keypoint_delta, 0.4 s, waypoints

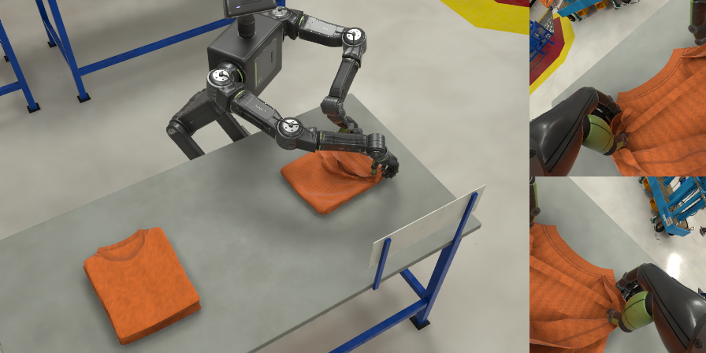R 404 1687 1422, -16 98 -11, 80 19 56, 25, tips 15 27 124, 21 66 125, 4 66 125, -12 67 122, -28 69 109. L 289 1688 1585, -17 98 -10, -84 -20 -51, 25, tips 15 -27 124, 21 -66 125, 4 -67 125, -13 -67 122, -28 -69 109. Base. Camera 1721, -1 77 64, 100 1 0

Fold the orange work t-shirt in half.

R508500504499502500515501510t500495500i500504500m500505500r500506500l500505500 L508499505500503499516502509t501504500i500495500m500495500r500495500l500495500 B500500500
